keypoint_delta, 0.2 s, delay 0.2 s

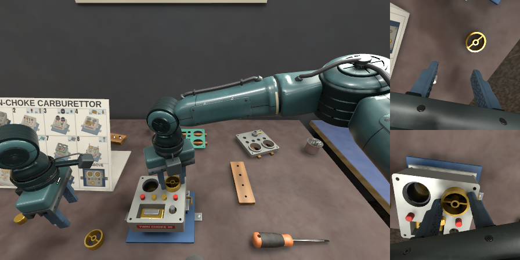R -61 396 296, -1 100 0, 94 1 34, 42. L -308 412 224, 0 100 0, 23 0 -97, 54. Base. Head 0 37. Camera 518, 0 60 80, 100 0 0

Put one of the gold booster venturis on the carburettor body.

R500503500509501503491501496 L500500500 B500500500
